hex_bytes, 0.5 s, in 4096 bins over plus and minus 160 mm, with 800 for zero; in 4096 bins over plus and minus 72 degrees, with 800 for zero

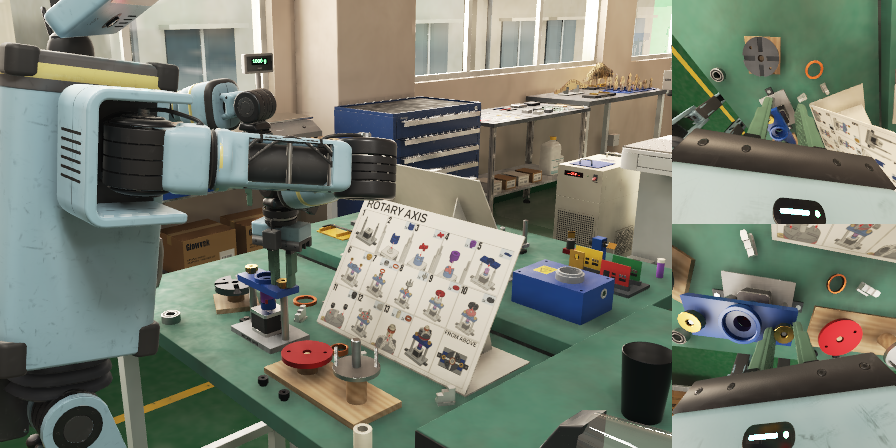R -114 500 1313, 0 100 1, 88 0 -48, 26. L -177 383 1508, 0 100 1, 100 0 4, 33. Base. Camera 643, 0 28 96, 100 2 0

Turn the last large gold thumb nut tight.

7FD7FC8067FD803BCDD4E800800800800800800B45800800800
